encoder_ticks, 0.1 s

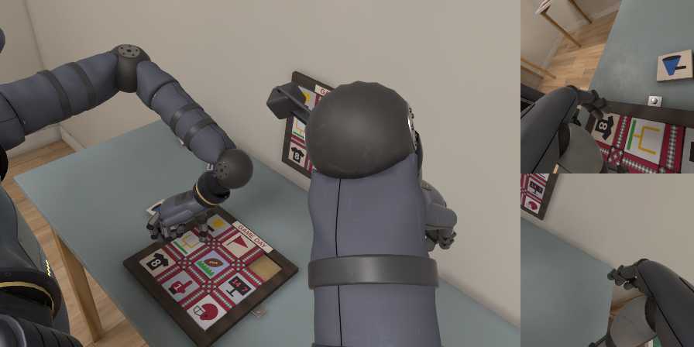R joints 118 72 -74 117 -89 98 -135, 437 -312 377, 0 0 -100, 100 0 0, 96, tips 15 -12 123, 21 106 124, 4 106 125, -13 107 122, -28 104 102. L joints 94 17 -107 99 118 -100 -138, 380 84 68, -2 -3 -100, 80 -60 0, 72, tips 15 -3 124, 24 -90 126, 6 -90 126, -10 -40 66, -21 -39 59. Torso joints 635. Camera 133 -473 721, 49 61 -62, 81 -58 7
3395,2862,1207,3383,1038,3165,517,96,15,-12,123,21,106,124,4,106,125,-13,107,122,-28,104,102,3118,2244,825,3172,3386,913,474,72,15,-3,124,24,-90,126,6,-90,126,-10,-40,66,-21,-39,59,635

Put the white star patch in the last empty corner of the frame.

3395,2861,1207,3383,1037,3166,518,96,15,-12,123,21,106,124,4,106,125,-13,107,122,-28,104,102,3116,2340,823,3150,3438,964,585,72,15,-3,124,24,-90,126,6,-90,126,-10,-40,66,-22,-39,59,635
